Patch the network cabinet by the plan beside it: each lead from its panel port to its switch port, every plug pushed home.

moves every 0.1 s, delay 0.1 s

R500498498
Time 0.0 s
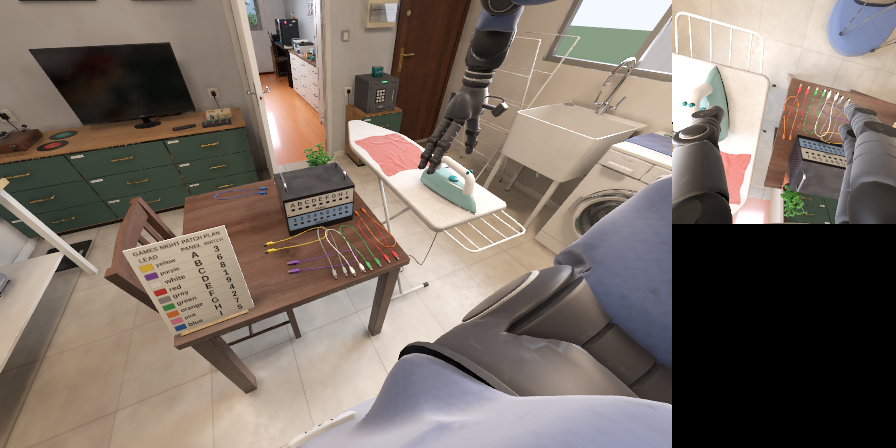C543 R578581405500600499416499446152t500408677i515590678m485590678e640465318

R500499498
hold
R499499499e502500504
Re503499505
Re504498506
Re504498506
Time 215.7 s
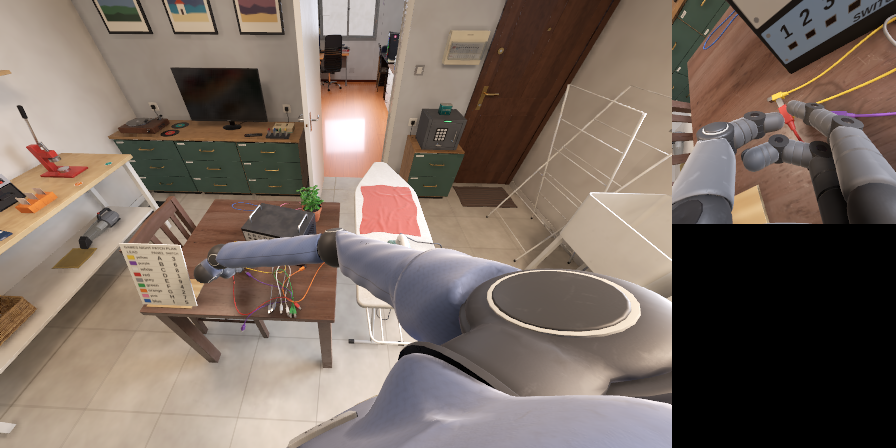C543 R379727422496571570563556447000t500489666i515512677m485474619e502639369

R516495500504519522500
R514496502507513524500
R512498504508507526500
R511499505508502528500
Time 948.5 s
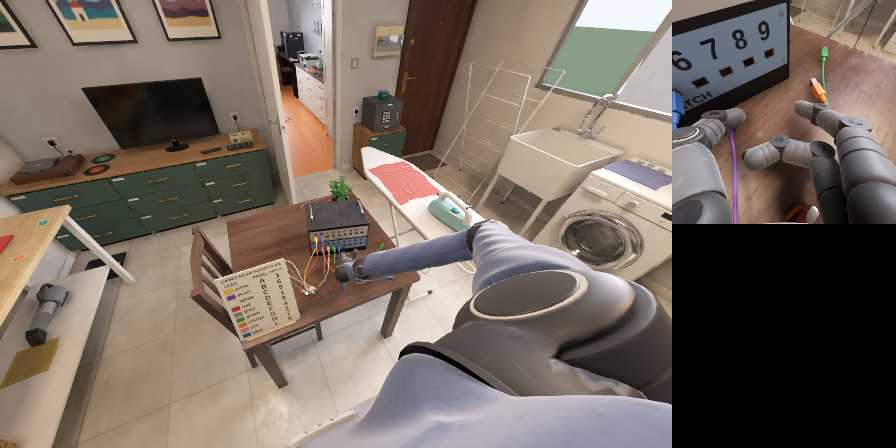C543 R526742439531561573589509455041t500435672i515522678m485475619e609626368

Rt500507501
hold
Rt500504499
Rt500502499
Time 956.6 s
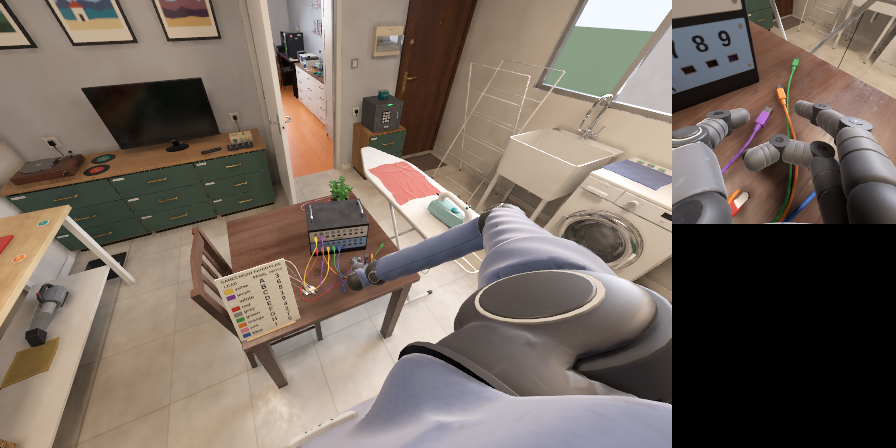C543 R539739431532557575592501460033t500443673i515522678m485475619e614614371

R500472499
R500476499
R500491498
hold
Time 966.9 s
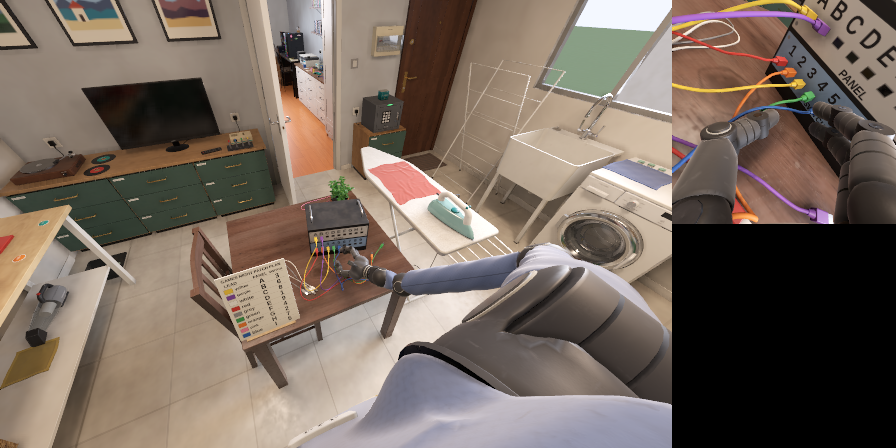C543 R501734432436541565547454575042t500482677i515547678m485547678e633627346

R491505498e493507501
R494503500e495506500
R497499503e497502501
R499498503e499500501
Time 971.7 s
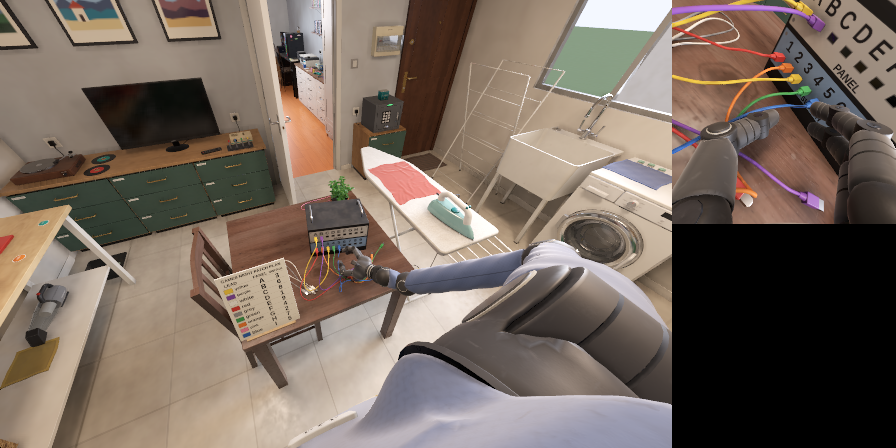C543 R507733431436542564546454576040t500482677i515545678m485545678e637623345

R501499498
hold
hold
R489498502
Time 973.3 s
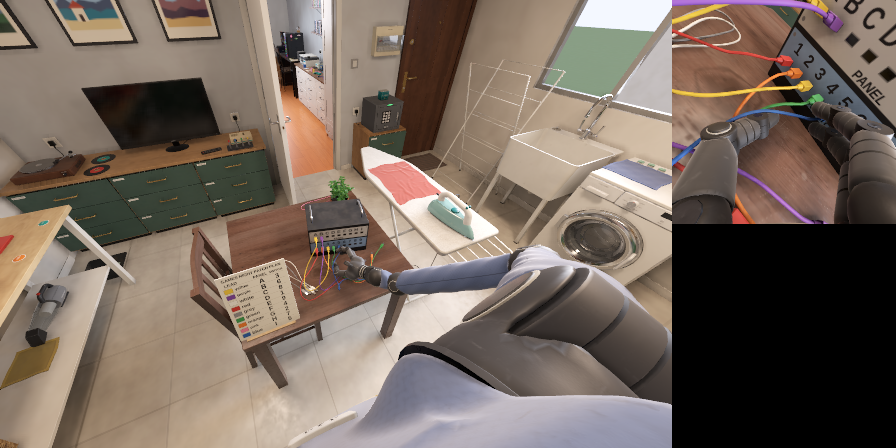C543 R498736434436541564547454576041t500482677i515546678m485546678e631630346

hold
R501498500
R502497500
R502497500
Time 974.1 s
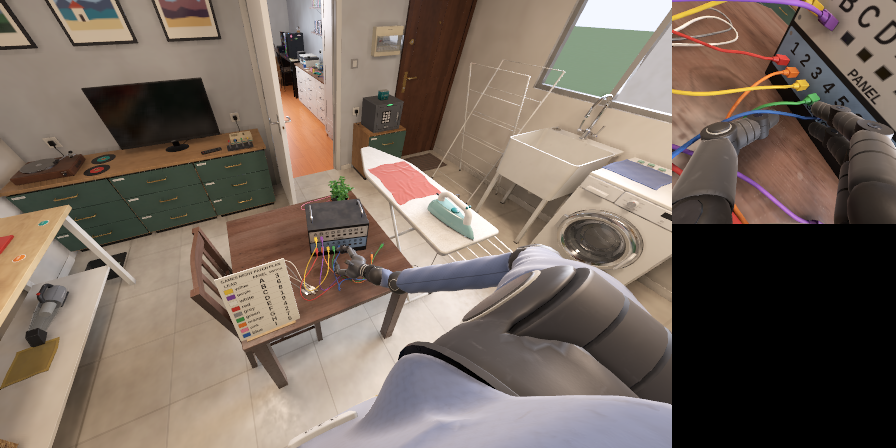C543 R499736435436541564547454576040t500482677i515545678m485546678e631629347

R499499503i500504500
R499499503i500507501
R499500504i500511502
R499499504i500513502
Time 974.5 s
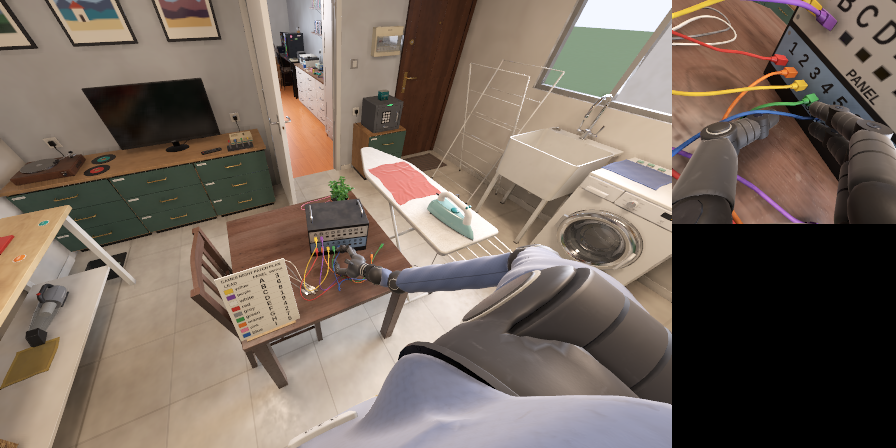C543 R499736436436541565547454576039t500482677i515542677m485546678e631629347

R500498504i500515501m500501499
R499498505i500518501m500501500
R499497505i500519500
R498497504
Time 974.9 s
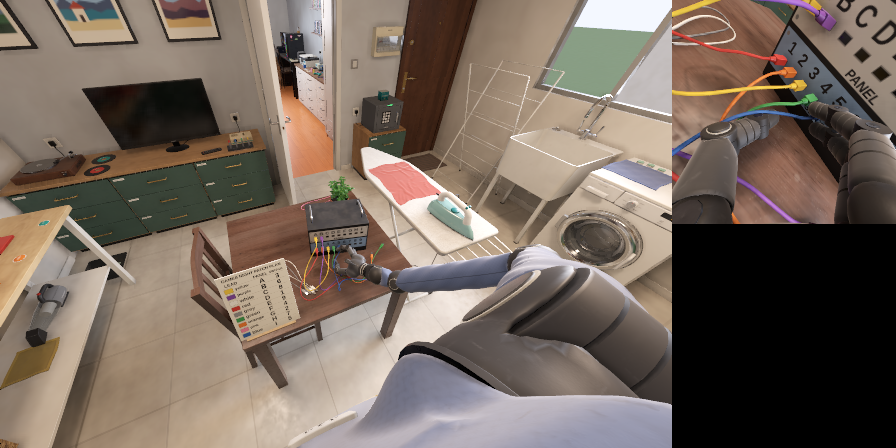C543 R499736437436541565547454575040t500482677i515542677m485547678e631629347

R497498504m500499500
R497499504
R497500504m500498500
R498501504
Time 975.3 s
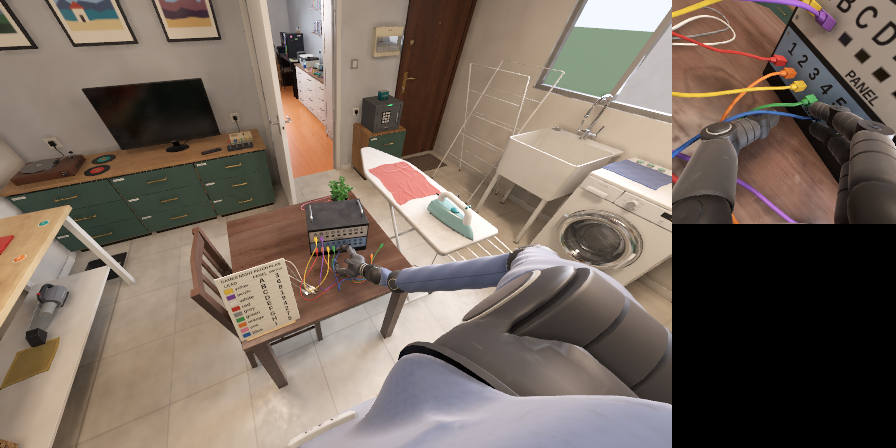C543 R498736437436541565547454575040t500482677i515543676m485547678e630630347

R499501504i500517501m500497500
R500500505i500515501
Ri500514501m500496500
R499499505
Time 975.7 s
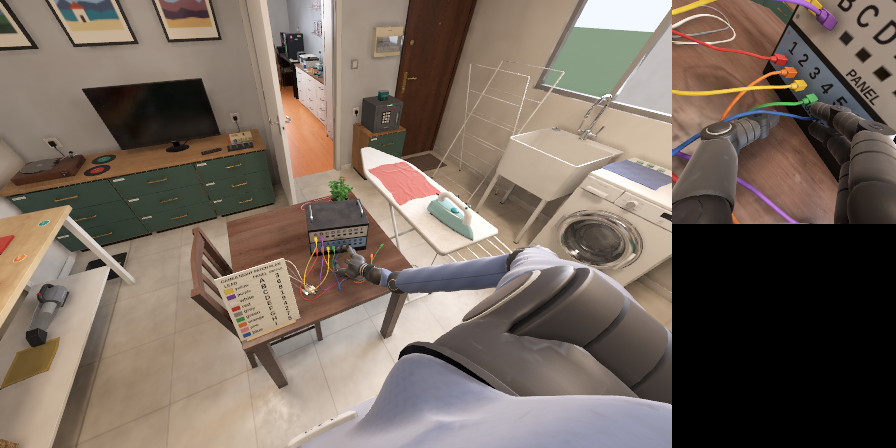C543 R499736437436540565547453575039t500482677i515543676m485546678e630630347

R498498504
hold
hold
R499499495
R502498488i500503503m500506500
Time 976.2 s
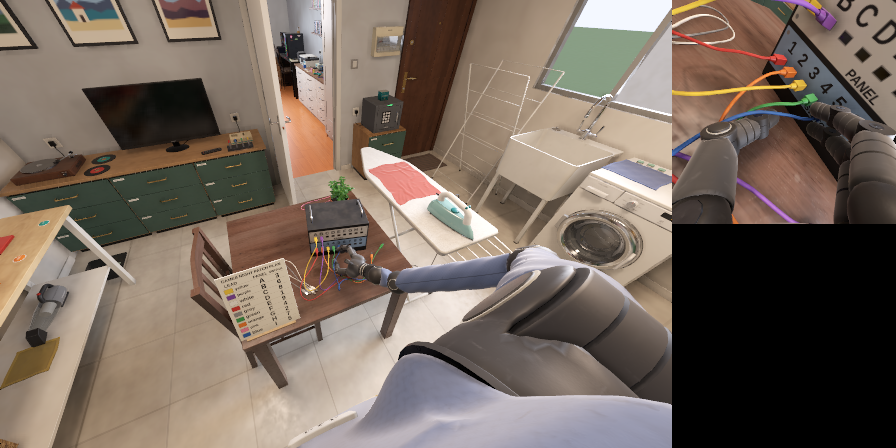C543 R499736437436541565547453575038t500482677i515543676m485543678e631630347

R509492488i500499503m500505500
R517486491i500495503m500503500e514481502
R521490491i500498501
R520498491i500500499
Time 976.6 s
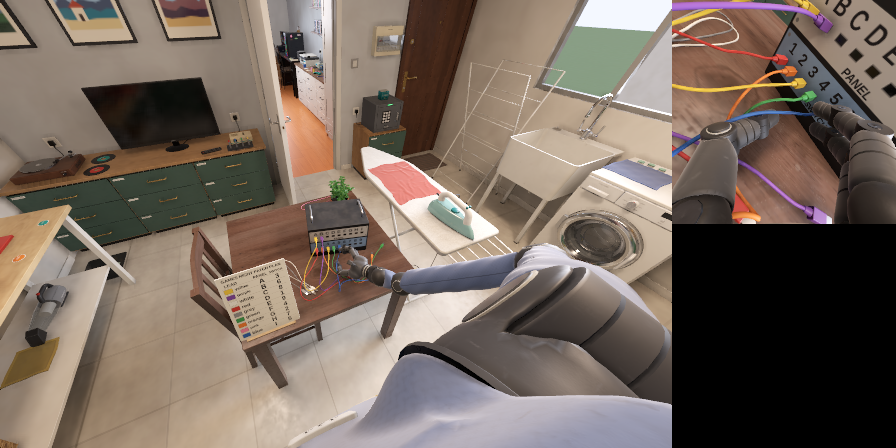C543 R504733432436541565547454576042t500482677i515547680m485547678e636624346

R513502493
R505500497
R501499498
hold
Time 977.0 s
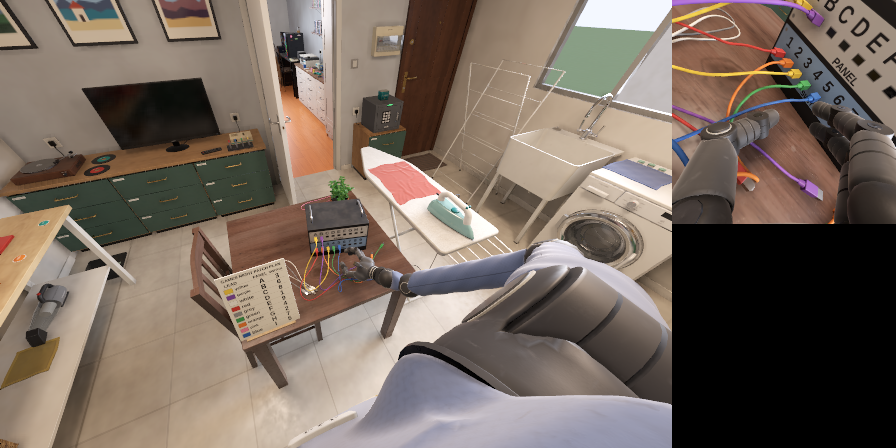C543 R508734430436541564546454576042t500482677i515547678m485547678e638622345

hold
hold
Rt500485500i500487501m500487501
Ri500489502m500483499
Rt500485500i500489502m500481497
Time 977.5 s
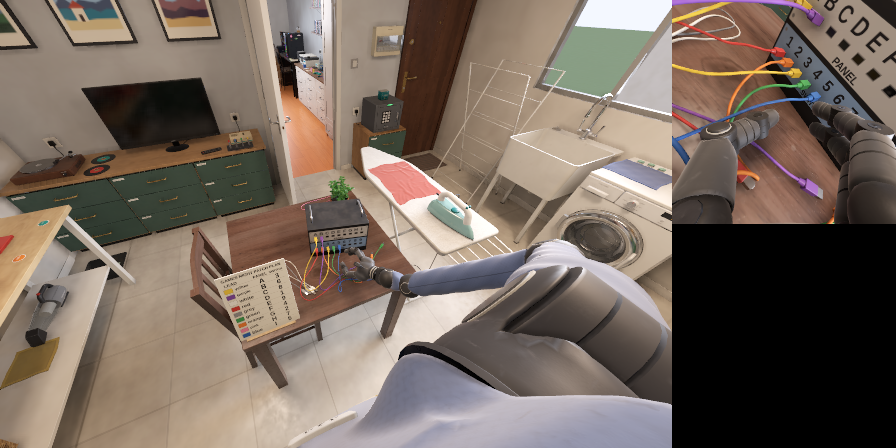C543 R508734430436541564547454576043t500475677i515541679m485541679e638622345

Rt500488500i500488500m500481496
Ri500486499m500482495
Ri500486499m500482494
Ri500488499m500483493
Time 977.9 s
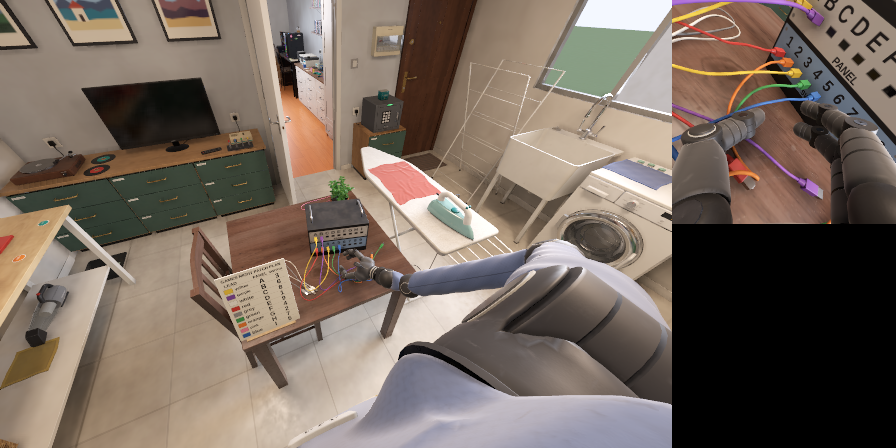C543 R509734430436541564547454576039t500461677i515527679m485518674e638622345

Ri500492499m500483492
Rm500484491
Rm500485490
Rm500486490
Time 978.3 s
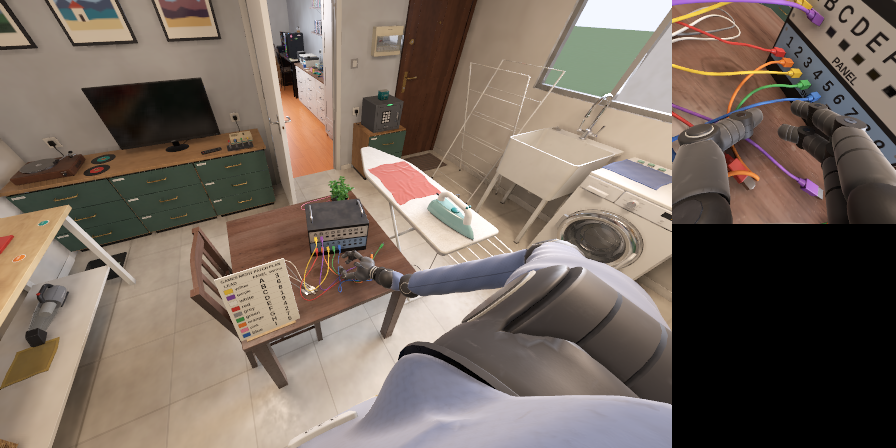C543 R508734430436541564547454576025t500460677i515517678m485498664e638622345

Rm500486489
R500496497501500499500m500487488
R502486488501498497500m500488488
R505476478502496494500m500491489
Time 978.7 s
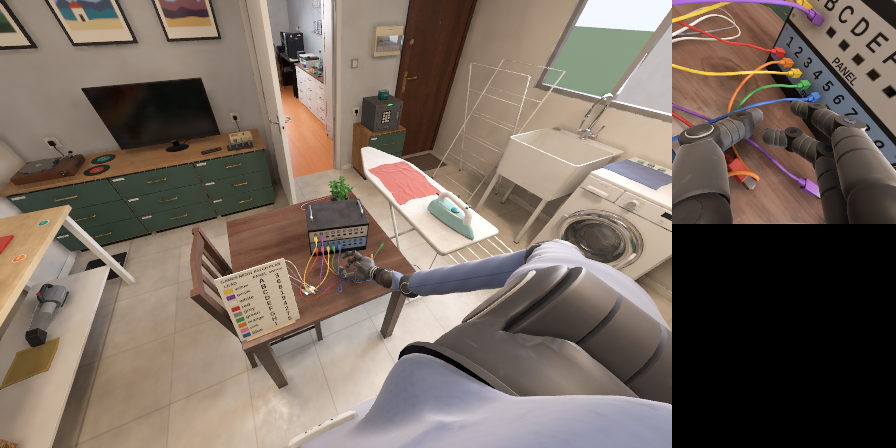C543 R509733429436542564546454576016t500460677i515517678m485482650e639620345

R507477481504491486500m500494491
R505485489506487480500m500497492
R504492498507484478500m500498493
R503497500508482477500t500504498m500499494
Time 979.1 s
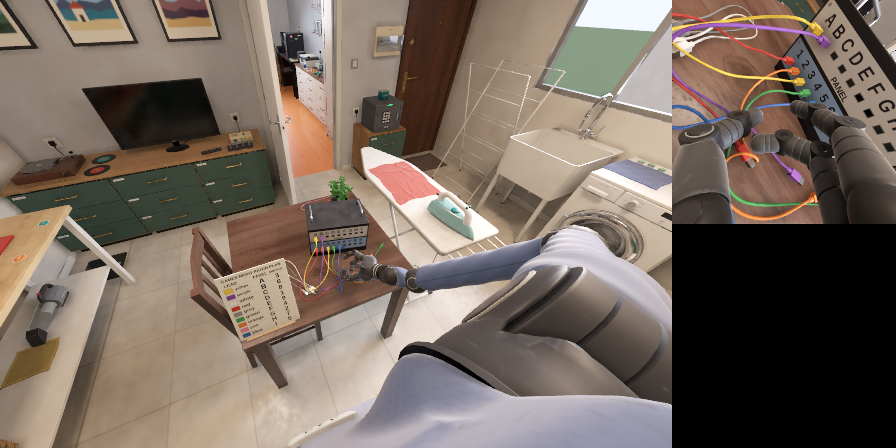C543 R511726423437551559524441577013t500460677i515517678m485474639e644608349

R504498503508482477500m500499494
R504498503508482478500t500504498m500500494
R504498503508481479500t500503498m500500494
R503499502508481479500t500502498m500500494
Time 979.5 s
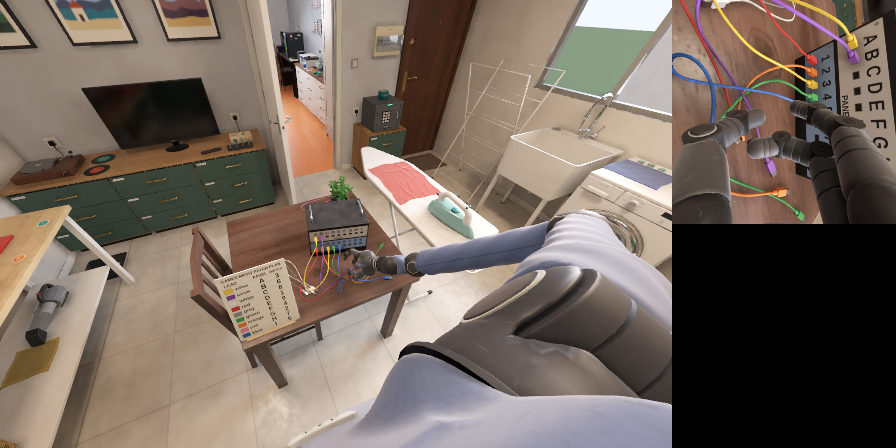C543 R513726424442564550483430569008t500464674i515517678m485473631e644601352

R503499503508480479500t500502498m500500494e495488512
R504499503508480480500t500502498m500501494
R504498504508480480500t500503497m500501494
R503499502507480480500t500503497m500501494
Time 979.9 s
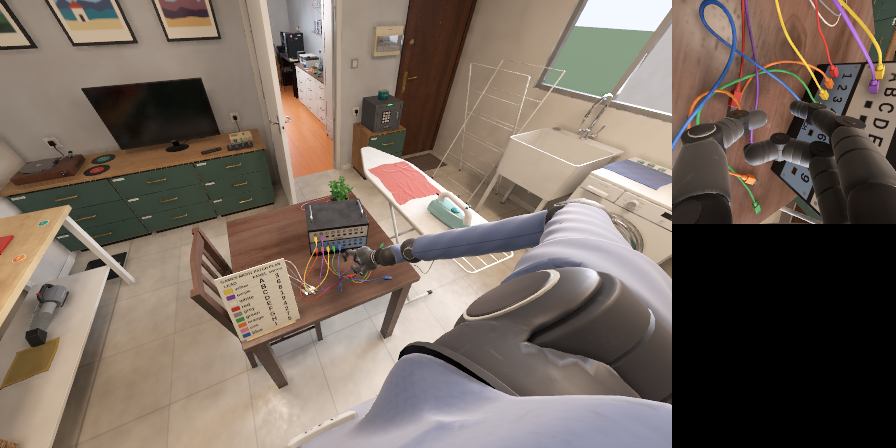C543 R515727425449574543445433549005t500467672i515517678m485474624e642597357

R503499502507480480500t500503498
R503499503507479481500t500502499
R502499503507479481500
R503499502507479481500
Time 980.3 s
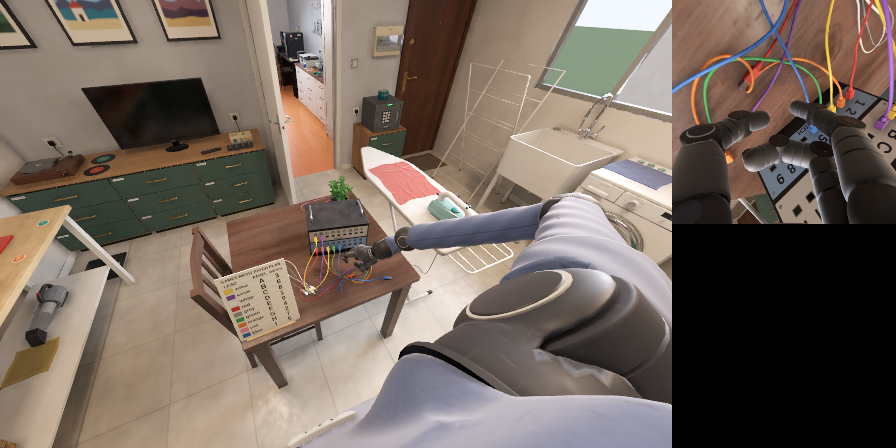C543 R517727427458582538417448521003t500470669i515517678m485475619e639596360

R502500502506479480500
R502499502505479480500
R501499502504479480500
R502499502504479480500
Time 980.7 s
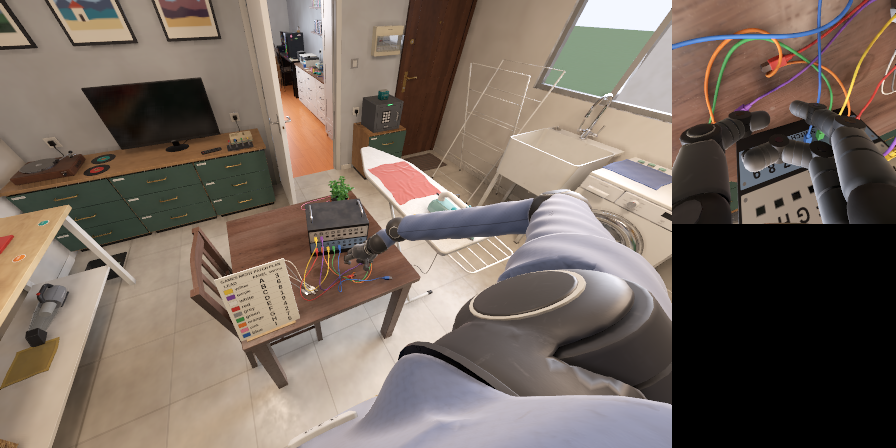C543 R518728428470589535404473488002t500471669i515517678m485475619e634597365

R502500502503479480500e479503517
R502500502502479479500
R502499503502480478500
R501500502501480478500
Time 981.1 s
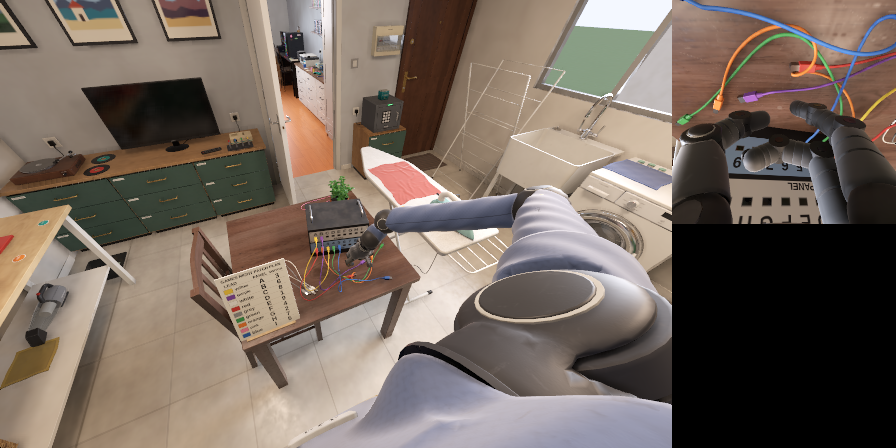C543 R520729429486594533410502457002t500471669i515517678m485475619e625599371

R501500502499481478500
R501500502498482477500
R500501501498482476500
R500501502497482476500
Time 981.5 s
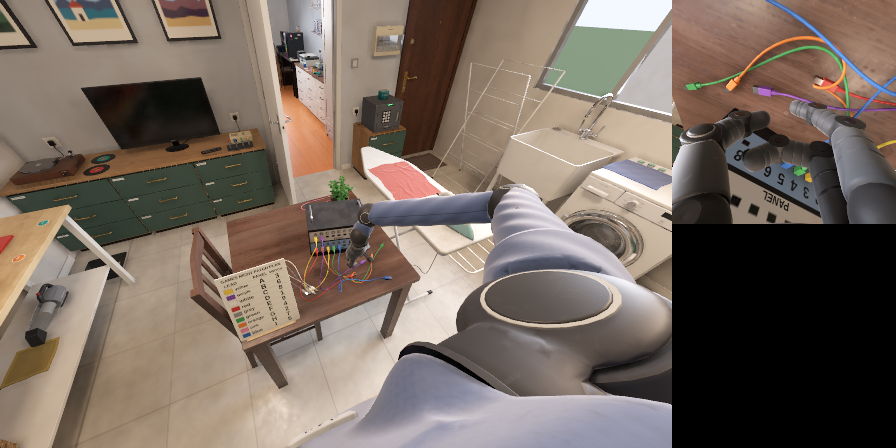C543 R522730431507595531430527434002t500471669i515517678m485475619e611603379

R500501502495483475500
R500500501495485476500
R499500500495488480500
R500500500496492484500e458499517
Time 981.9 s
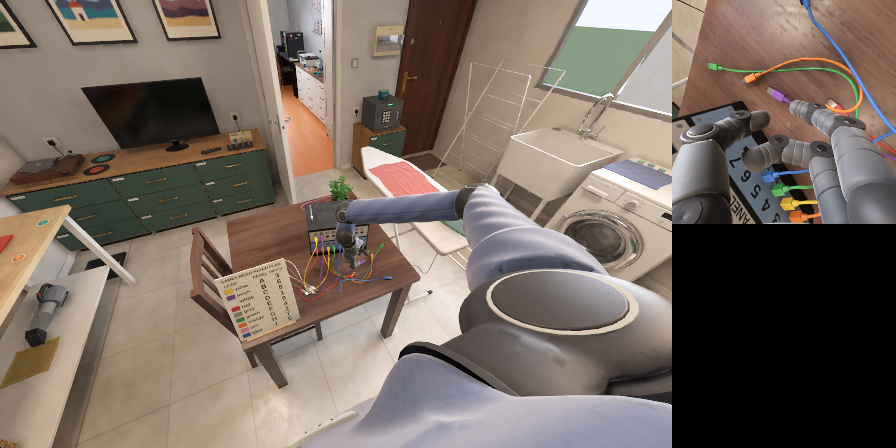C543 R524730432529591530460540417002t500471669i515517678m485475619e593607386

R499500499496494487500e457484522
R498500499496494487500e454476524
R499500500496493486500e447474524
R499500500495493485500e441473522
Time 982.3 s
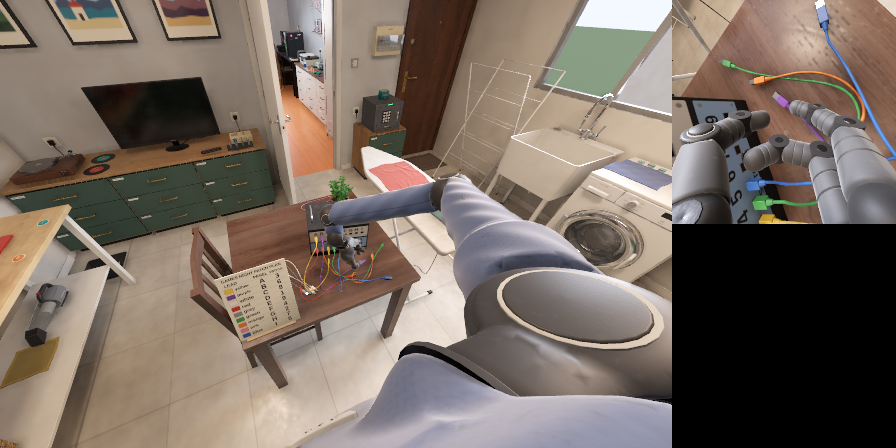C543 R524731432543586529478541411002t500471669i515517678m485475619e574598395

R500500501494493485500e438476518
R500501501492492483500e430480514
R501503500490491481500e421486509
R501505501490492481500e423496502
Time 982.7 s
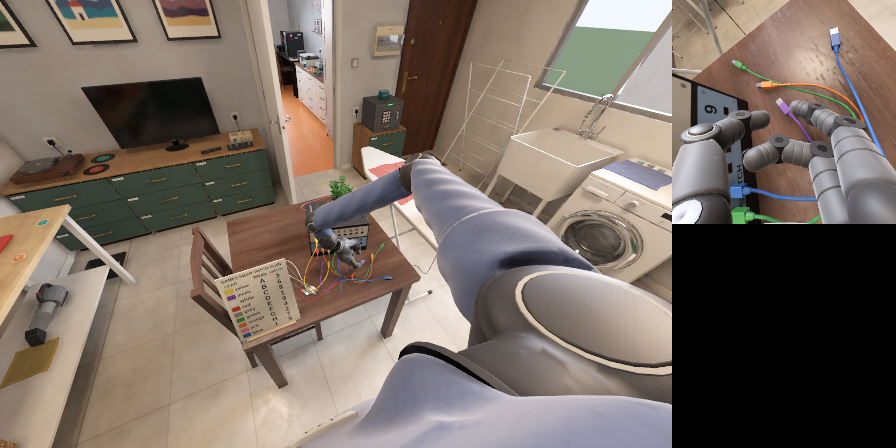C543 R526732433558577527499534406002t500471669i515517678m485475619e547589401

R501512502492494484500e438512494
R501516501495496489500e458521491
R501511499497498495500e477515494
R501504499499499498500
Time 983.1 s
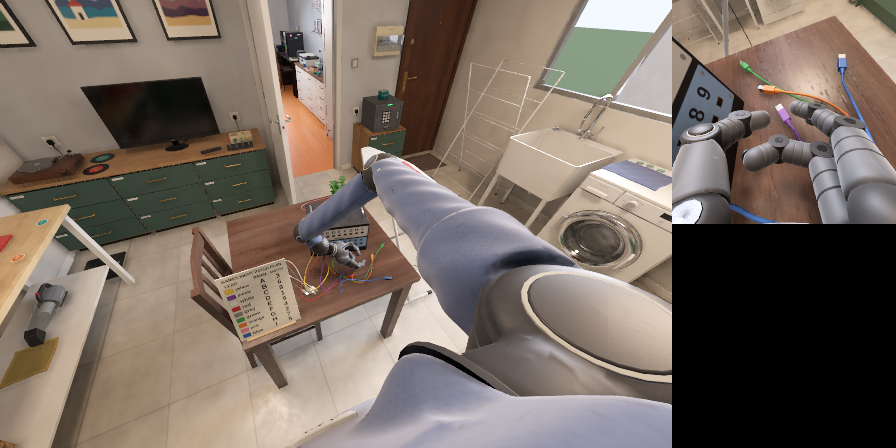C543 R528737434570566525513523404002t500471669i515517678m485475619e530593399

hold
hold
R499498498
hold
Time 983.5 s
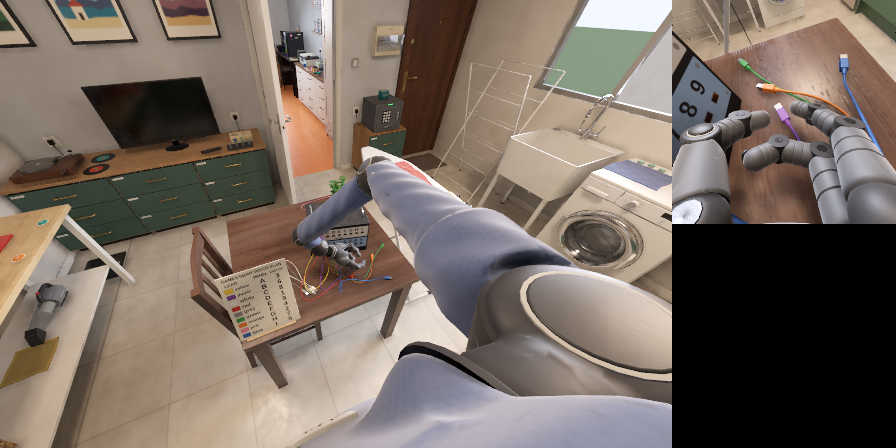C543 R528737434571566525513523404002t500471669i515517678m485475619e529593399

hold
hold
Rt500507499i500502500
hold
hold
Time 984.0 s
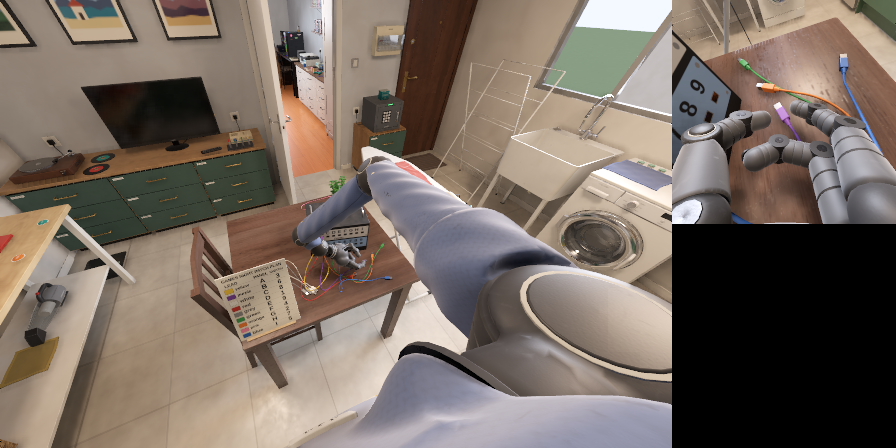C543 R527737434571566525513523404000t500475669i515518678m485475619e529593399

hold
Rt500501500
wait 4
R502505502497500497500
R504511504494500495500e479519492
